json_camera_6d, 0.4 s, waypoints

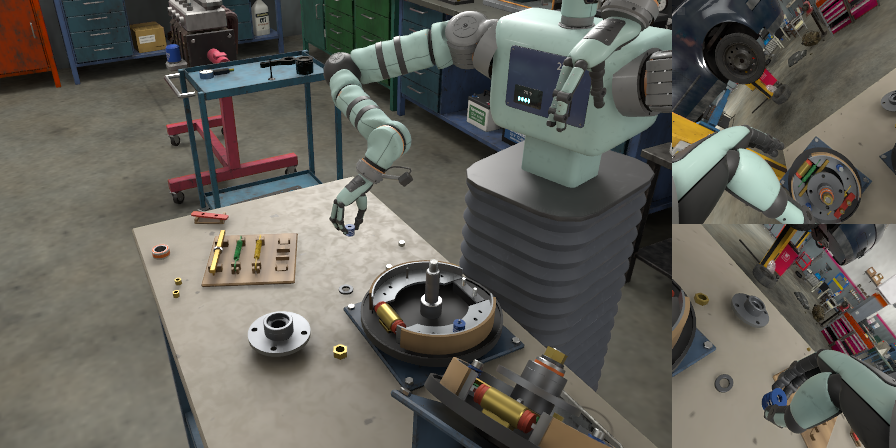R 31 6 1329, 2 86 52, -92 22 -34, 15, tips 13 27 104, 20 54 105, 6 54 105. L 311 -146 784, 4 86 51, 77 -35 53, 81, tips 13 10 103, 18 -89 104, 3 -90 105. Base. Camera 814, -3 -86 -51
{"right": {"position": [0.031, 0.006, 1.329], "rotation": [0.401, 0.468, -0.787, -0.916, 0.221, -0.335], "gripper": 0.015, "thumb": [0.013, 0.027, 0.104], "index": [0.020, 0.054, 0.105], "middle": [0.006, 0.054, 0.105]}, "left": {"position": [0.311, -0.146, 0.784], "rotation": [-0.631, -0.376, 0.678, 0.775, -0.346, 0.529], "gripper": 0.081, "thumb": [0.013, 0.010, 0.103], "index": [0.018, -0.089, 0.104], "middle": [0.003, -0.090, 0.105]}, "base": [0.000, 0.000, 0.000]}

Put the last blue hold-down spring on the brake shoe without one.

{"right": {"position": [0.133, 0.047, 1.240], "rotation": [0.613, 0.393, -0.685, -0.790, 0.329, -0.518], "gripper": 0.001, "thumb": [0.014, 0.037, 0.101], "index": [0.019, 0.048, 0.103], "middle": [0.005, 0.048, 0.103]}, "left": {"position": [0.311, -0.145, 0.783], "rotation": [-0.631, -0.376, 0.678, 0.775, -0.346, 0.529], "gripper": 0.081, "thumb": [0.013, 0.010, 0.103], "index": [0.018, -0.089, 0.104], "middle": [0.003, -0.090, 0.105]}, "base": [0.000, 0.000, 0.000]}
